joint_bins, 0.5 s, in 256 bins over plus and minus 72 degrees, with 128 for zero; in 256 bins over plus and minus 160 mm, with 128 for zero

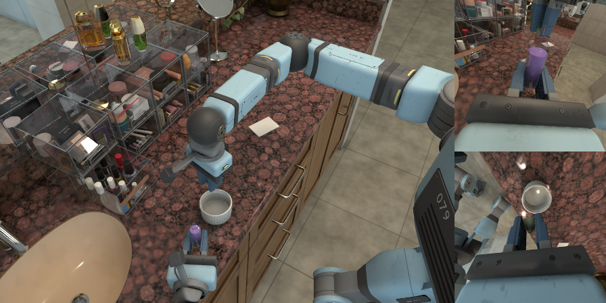R joints 85 37 -80 103 -92 97 -167, 582 -174 179, 0 0 -100, 79 -61 0, 19. L joints 41 19 -48 93 -67 43 -64, 599 -45 139, 3 -100 0, -100 -3 0, 22. Torso joints 270. Camera 487 326 842, 7 -66 -74, -100 -9 -2

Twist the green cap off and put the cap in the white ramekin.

117 133 120 129 117 115 131 0 128 128 128 128 128 128 128 0 129
